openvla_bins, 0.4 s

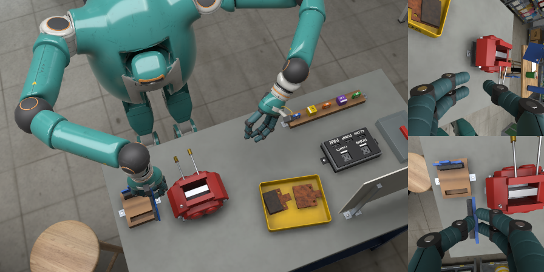R -146 158 1129, 6 46 89, 95 -29 8, 0, tips 0 -8 145, 12 7 146, -12 8 147. L 148 -3 1230, -47 77 43, -73 -6 -68, 18, tips 0 18 145, 12 -17 146, -12 -17 147. Base. Camera 2128, -5 -46 -89

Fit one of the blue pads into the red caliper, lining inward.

146 123 123 141 186 194 0 128 128 129 128 128 128 128 128 127 83 99 143 131 129 131 38 128 128 128 128 128 128 128 128 128 128 128 128
